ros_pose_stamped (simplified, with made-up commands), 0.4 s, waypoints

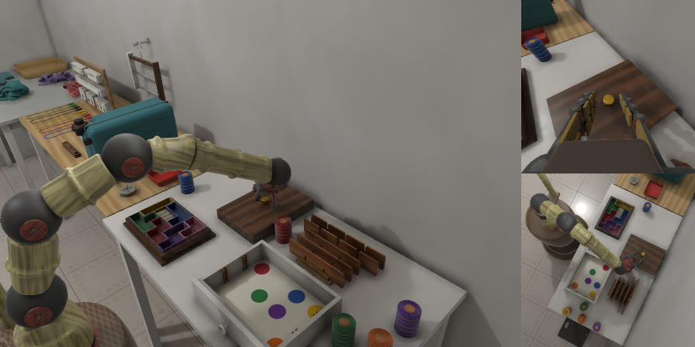R 771 -44 106, 41 58 -71, 81 -58 0, 48. Base. Camera -39 -839 880, 60 60 -52, 68 -73 -6
pose: {position: {x: 0.7711, y: -0.0445, z: 0.1055}, orientation: {x: -0.822, y: -0.423, z: -0.337, w: 0.176}}
gripper: {position: 0.0480}
base: {forward: 0.0000, left: 0.0000, turn_left: 0.000}

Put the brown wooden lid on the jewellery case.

pose: {position: {x: 0.7827, y: -0.0307, z: 0.0716}, orientation: {x: -0.824, y: -0.419, z: -0.340, w: 0.172}}
base: {forward: 0.0002, left: 0.0002, turn_left: 0.000}
